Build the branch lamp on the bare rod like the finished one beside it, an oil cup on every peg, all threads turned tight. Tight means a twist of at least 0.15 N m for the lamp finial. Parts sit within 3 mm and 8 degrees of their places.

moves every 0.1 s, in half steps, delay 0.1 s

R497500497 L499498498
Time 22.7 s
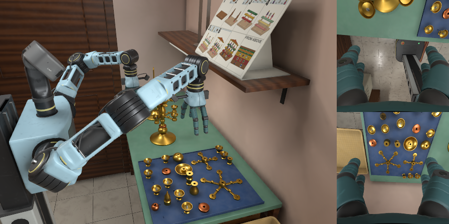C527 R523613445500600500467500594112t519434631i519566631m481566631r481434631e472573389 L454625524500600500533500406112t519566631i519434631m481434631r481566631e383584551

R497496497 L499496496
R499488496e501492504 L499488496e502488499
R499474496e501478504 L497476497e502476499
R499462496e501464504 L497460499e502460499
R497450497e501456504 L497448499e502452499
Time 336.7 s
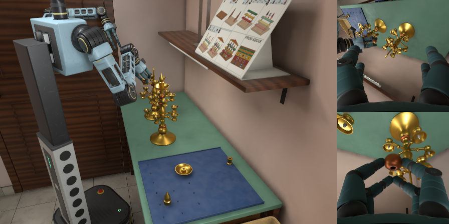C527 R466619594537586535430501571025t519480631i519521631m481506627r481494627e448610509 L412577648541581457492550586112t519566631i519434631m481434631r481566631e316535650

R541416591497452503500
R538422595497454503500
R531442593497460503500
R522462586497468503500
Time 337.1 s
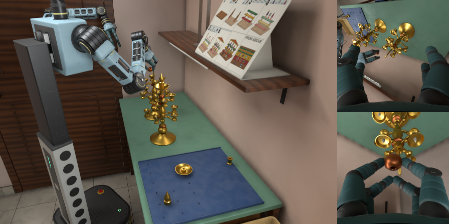C527 R473605611524587542413500549025t519480631i519521631m481506627r481494627e457601525 L412577648541581457492550586112t519566631i519434631m481434631r481566631e316535650

R512490564498480501500
R505506538
R501514515
hold
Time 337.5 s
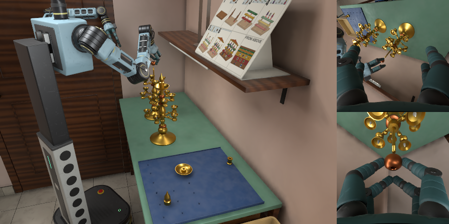C527 R476601624517589543406500535025t519480631i519521631m481506627r481494627e460593535 L412577649541581457492550586112t519566631i519434631m481434631r481566631e316535650

hold
hold
hold
hold
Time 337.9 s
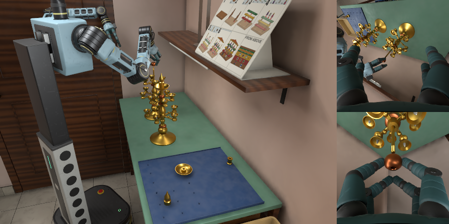C527 R476602624517588544406500535025t519480631i519521631m481506627r481494627e460593535 L412577648541581457492550586112t519566631i519434631m481434631r481566631e316535650

hold
R500498494
hold
hold
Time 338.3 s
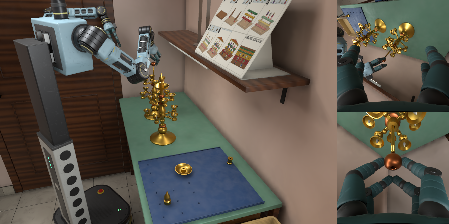C527 R476602624517588544406500535025t519480631i519521631m481506627r481494627e460593535 L412577648541581457492550586112t519566631i519434631m481434631r481566631e316535650

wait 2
R499500496
R498504494
R498508494501500502500
R500510494
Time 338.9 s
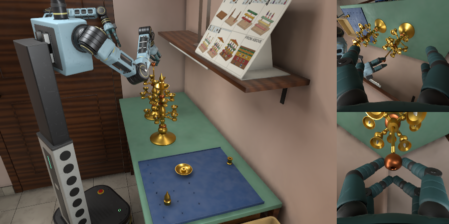C527 R476603624517588544406500535025t519480631i519521631m481506627r481494627e460594535 L412577648541581457492550586112t519566631i519434631m481434631r481566631e316535650

R500512494
R500514494
R501514496
R501512496
